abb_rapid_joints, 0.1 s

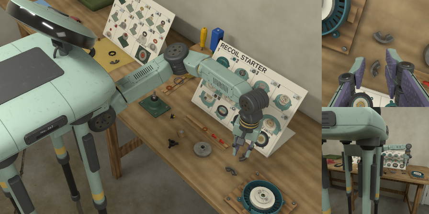R joints 6 108 83 90 73 97 61, 550 -428 119, 1 -1 -100, -37 93 -1, 30. Torso joints 618. Base. Camera -199 -854 1163, 46 53 -71, 76 -65 0
MoveAbsJ [5.6,107.7,82.6,89.8,72.7,96.6,60.7], vmax, fine, tool0;
g_MoveTo 29.6;
Set_torso [617.9];
Set_base [0.0,0.0,0.0];

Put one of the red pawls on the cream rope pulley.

MoveAbsJ [-3.0,106.5,79.9,96.5,72.2,97.5,69.7], vmax, fine, tool0;
Set_base [-0.1,0.1,0.0];
